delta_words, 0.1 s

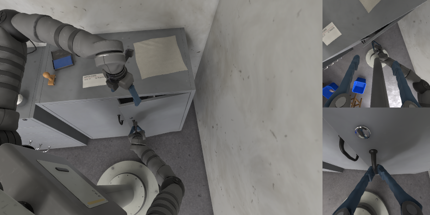R -179 1178 342, -20 77 61, 95 0 31, 10. L -148 661 334, 0 100 -1, 84 0 -54, 105. Camera 1707, 0 92 39, 100 0 0

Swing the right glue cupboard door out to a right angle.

R right 31 near 66 tipnear 1 ccw 1 close 10 L right 9 down 19 away 34 ccw 9 close 3
